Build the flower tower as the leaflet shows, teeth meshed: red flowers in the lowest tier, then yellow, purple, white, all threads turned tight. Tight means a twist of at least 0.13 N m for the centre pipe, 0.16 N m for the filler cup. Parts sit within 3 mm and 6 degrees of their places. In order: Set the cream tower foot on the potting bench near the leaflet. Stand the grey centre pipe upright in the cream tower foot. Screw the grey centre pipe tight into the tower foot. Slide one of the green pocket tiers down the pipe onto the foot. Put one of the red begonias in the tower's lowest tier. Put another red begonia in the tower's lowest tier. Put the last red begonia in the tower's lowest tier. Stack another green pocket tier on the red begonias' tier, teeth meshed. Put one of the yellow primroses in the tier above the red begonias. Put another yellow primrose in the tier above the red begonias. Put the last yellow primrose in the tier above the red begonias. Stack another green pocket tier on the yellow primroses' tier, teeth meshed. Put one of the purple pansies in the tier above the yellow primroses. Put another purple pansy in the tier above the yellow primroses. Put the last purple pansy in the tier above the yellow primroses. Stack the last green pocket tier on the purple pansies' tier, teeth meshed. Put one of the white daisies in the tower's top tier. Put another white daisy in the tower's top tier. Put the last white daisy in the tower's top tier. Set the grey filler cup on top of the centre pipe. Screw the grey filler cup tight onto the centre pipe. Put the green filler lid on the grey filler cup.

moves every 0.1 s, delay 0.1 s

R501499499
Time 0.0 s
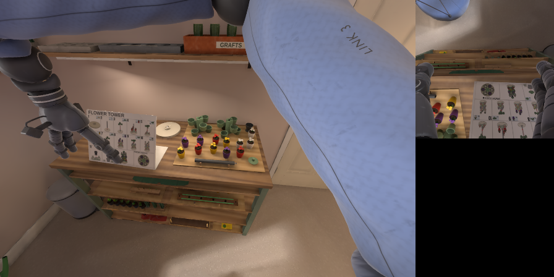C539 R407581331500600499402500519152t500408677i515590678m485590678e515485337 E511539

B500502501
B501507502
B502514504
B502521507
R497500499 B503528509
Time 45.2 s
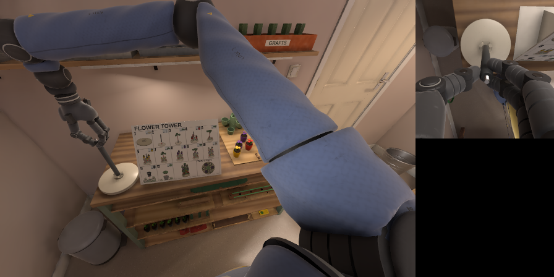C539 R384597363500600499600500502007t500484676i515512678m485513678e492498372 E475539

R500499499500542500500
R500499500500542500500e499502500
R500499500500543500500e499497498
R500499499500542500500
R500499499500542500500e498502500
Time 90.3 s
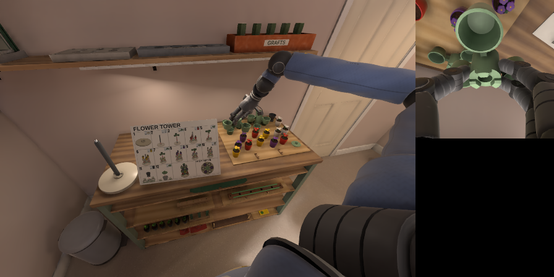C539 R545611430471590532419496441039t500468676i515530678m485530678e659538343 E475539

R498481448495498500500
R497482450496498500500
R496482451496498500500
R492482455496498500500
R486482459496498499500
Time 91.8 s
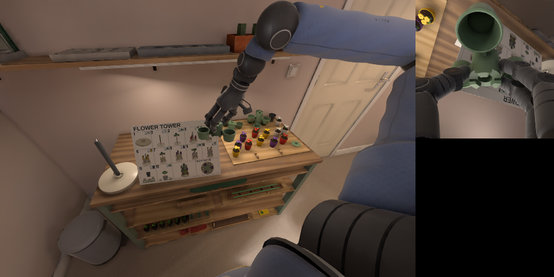C539 R505581375469593519426489434039t500468676i515529678m485530678e636505357 E475539

R450483489500498501500e460473518
R449484490500497501500e459474516
R450487490500497501500e459478516
R449488491e458481516
R449490492500498502500e456484514
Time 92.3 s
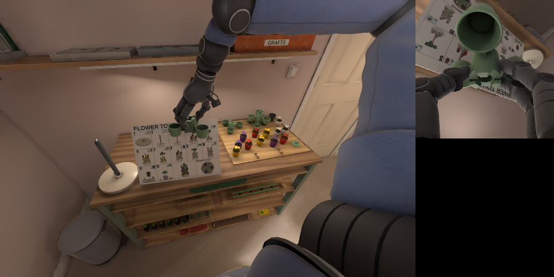C539 R478574370468593518429488431039t500468676i515529678m485530678e609489367 E475539

R448492493e456487513
R448494494500498501500e454488512
R448495495500497501500e454490511
R448494495e454492510
R447495495501498502500e453494508
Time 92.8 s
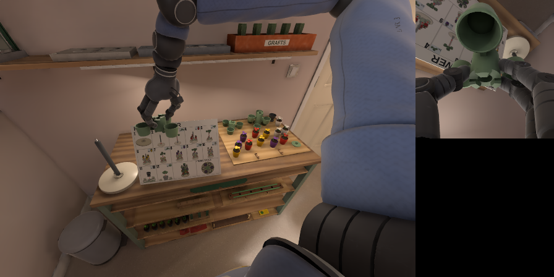C539 R449571367466593516431487428039t500468676i515529678m485530678e581480373 E475539

R446495495501497502500e453495506
R448495496e454496504
R450498499502498501500e455498503
R451501502503498501500e456500503
R453506508506498501500e457501502
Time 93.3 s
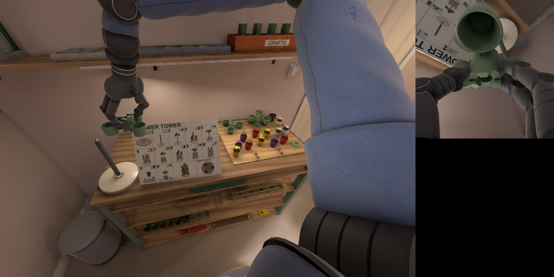C539 R420569366465592516434488425039t500468676i515529678m485530678e553476374 E475539

R455510514509498502500e458503501
R459512517509498502500e462505500
R466512517509499501500
R476509513508499501500
R485505508506499501500
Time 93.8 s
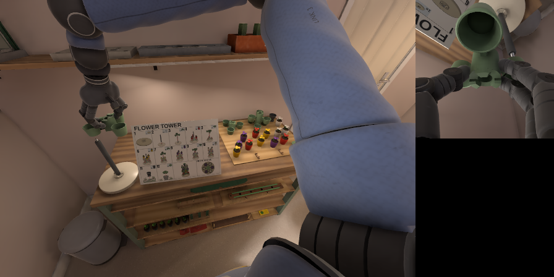C539 R399575374463589526437497423039t500468676i515529678m485530678e534477373 E475539

R494501504
R499499500501500501500
hold
hold
hold
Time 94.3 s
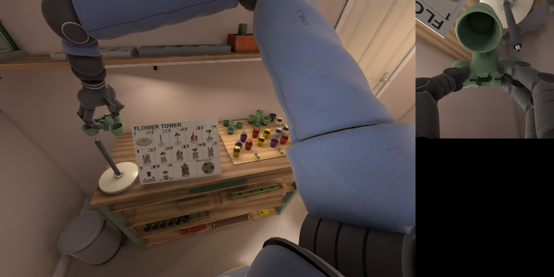C539 R395577376462588530437500422039t500468676i515529678m485530678e531478373 E475539

hold
R500499498
R500500498
hold
hold
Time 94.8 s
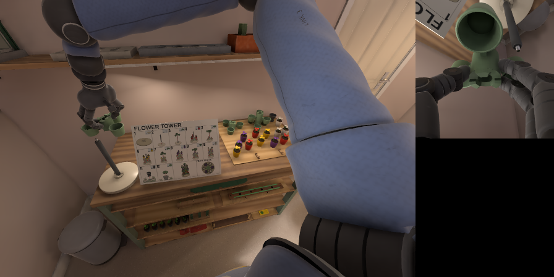C539 R395577376462588530437500422039t500468676i515529678m485530678e531478373 E475539

hold
R496498495t500508498i500493498m500495499
R492499490500501499500t500507498i500494498
R485500482499501498500m500496499
R480501477499501498500t500506498i500495498e473497492
R481503477499501498500e473498492
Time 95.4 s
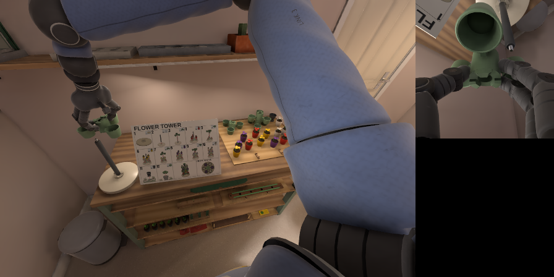C539 R391578372463588530437500422039t500468676i515529678m485530678e525477372 E475539

R484504479t500506499e476501494
R490507487i500495499e485504498
R495510494499500500500
R499511497
R500513498500500500500
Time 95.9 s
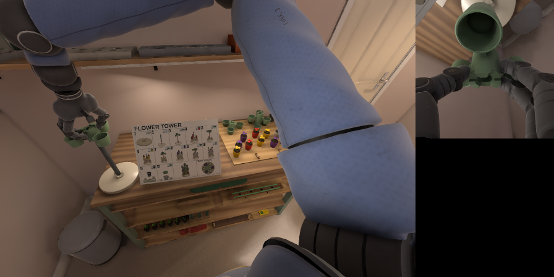C539 R385583364466590528436500423040t500468677i515530678m485531678e514478370 E475539

R499519498
R499525498
R499533499e491518508
R499538499
R499541498
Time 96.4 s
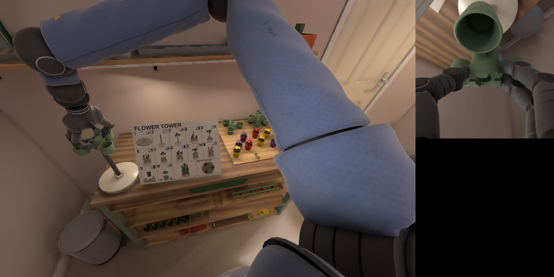C539 R385595364466590529436500423040t500468677i515529678m485530678e511484372 E475539

R498542499
R499542499i500496499m500498500e488526509
R499542499e489525508
R498542499e490528509
R498541499
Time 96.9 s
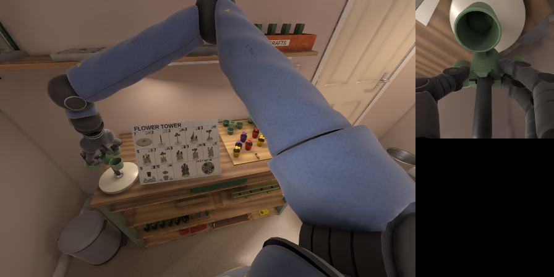C539 R385621364466590529436500423040t500468677i515529678m485530678e504501378 E475539

R499536499
R499531499
R498522499
R499515499e494511501
R499508499
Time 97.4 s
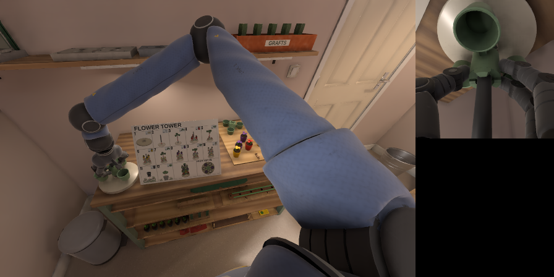C539 R385638364466590528436500423040t500468677i515530678m485530678e501511381 E475539

R498504499t500505499i500497500
R498501500500500500500t500502500i500499500m500499500
Rt500499500i500501500m500501500
R499499499t500498500i500502500m500503500
Rt500497500i500503500m500504500
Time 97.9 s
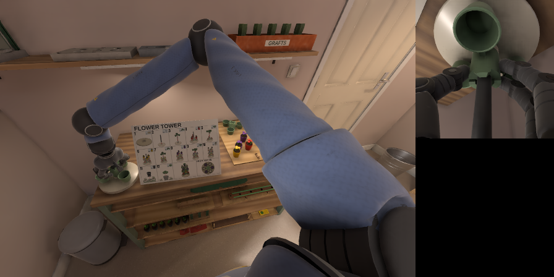C539 R385641364466590529436500423041t500466677i515530678m485530678e500512381 E475539

Rt500496500i500504500m500506500
Ri500504500m500507500
Ri500503500m500507500
R499499499i500502500m500507501
R499495499i500502500m500507501
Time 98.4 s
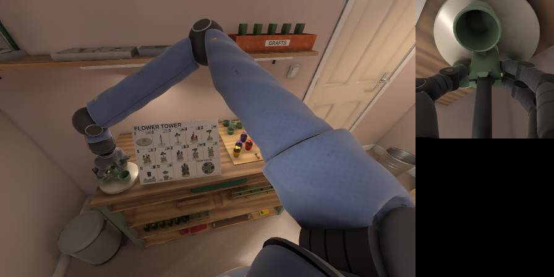C539 R385641364466590529436500423051t500462677i515536678m485535677e500512381 E475539

R499488498m500507501
R505480494m500502500
R515476486m500498500
R525472481499500500500e521479500
R530467481496499499500e531477502
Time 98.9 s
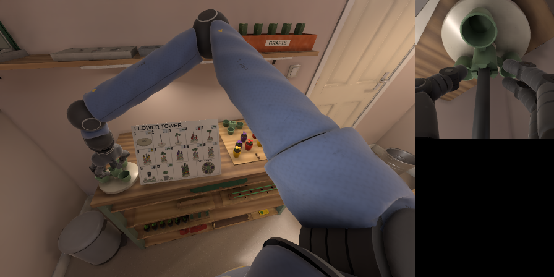C539 R389632360466590528436500423054t500462677i515537678m485539678e503507380 E475539

R533465485493498498500e541481505
R534465490492498498500m500499500e547484506
R536469494493498499500e551488507
R540476499495498499500e554493508
R544483504497498500500e557497507
